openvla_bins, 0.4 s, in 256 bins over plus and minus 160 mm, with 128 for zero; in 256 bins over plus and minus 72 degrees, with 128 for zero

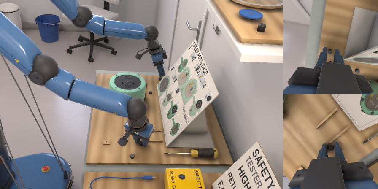R 0 181 1179, 9 59 80, 89 32 -34, 25. L 101 -113 1543, 27 76 59, 5 60 -80, 25. Base. Camera 870, 7 -80 -59

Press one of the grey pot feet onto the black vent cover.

128 128 128 128 128 128 0 128 128 128 128 128 128 67 128 128 128
